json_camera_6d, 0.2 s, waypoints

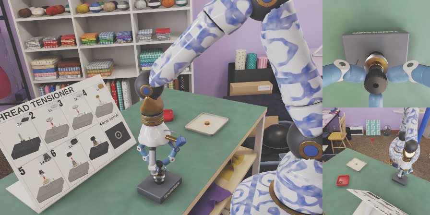R -10 172 786, 8 91 42, -93 22 -29, 30, tips 0 -23 133, 20 12 133, -20 11 132. Base. Camera 565, -7 -91 -42
{"arm": {"position": [-0.010, 0.172, 0.786], "rotation": [0.357, 0.363, -0.861, -0.931, 0.218, -0.294], "gripper": 0.030, "thumb": [0.000, -0.023, 0.133], "index": [0.020, 0.012, 0.133], "middle": [-0.020, 0.011, 0.132]}, "base": [0.000, 0.000, 0.000]}

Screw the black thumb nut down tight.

{"arm": {"position": [-0.010, 0.173, 0.786], "rotation": [0.763, 0.209, -0.612, -0.641, 0.368, -0.674], "gripper": 0.029, "thumb": [0.000, -0.023, 0.133], "index": [0.019, 0.012, 0.133], "middle": [-0.019, 0.010, 0.132]}, "base": [0.000, 0.000, 0.000]}
